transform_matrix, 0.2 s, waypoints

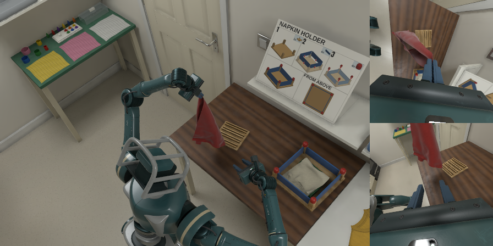R 401 -124 999, 17 86 -47, 98 -19 1, 40. L 457 162 1222, 44 0 -90, 90 0 44, 2. Base. Camera -191 -677 2369, 33 53 -78, 73 -67 -14
right matrix: 0.084 0.981 0.175 0.401 0.466 -0.194 0.863 -0.124 0.881 0.009 -0.473 0.999; gripper: 0.040
left matrix: 0.000 0.897 0.441 0.457 1.000 -0.001 0.001 0.162 0.001 0.441 -0.897 1.222; gripper: 0.002
base: 0.000 0.000 0.000

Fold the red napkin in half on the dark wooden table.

right matrix: 0.085 0.981 0.174 0.401 0.466 -0.194 0.863 -0.124 0.881 0.008 -0.474 0.999
left matrix: 0.000 0.898 0.440 0.458 1.000 0.000 0.001 0.162 0.001 0.440 -0.898 1.222; gripper: 0.005
base: -0.019 -0.016 0.000
